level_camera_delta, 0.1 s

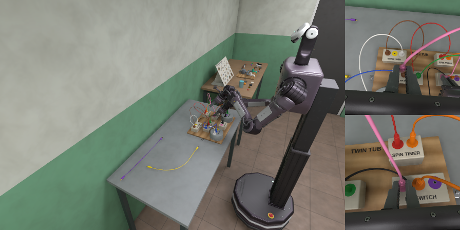R 372 1030 1527, -54 78 32, 52 0 86, 11. L 288 815 1351, -53 79 31, 51 1 86, 11. Base. Camera 1095, -2 56 83, 100 4 0

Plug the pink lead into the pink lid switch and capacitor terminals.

R501514499499500497489 L499500500500500500489 B500500500
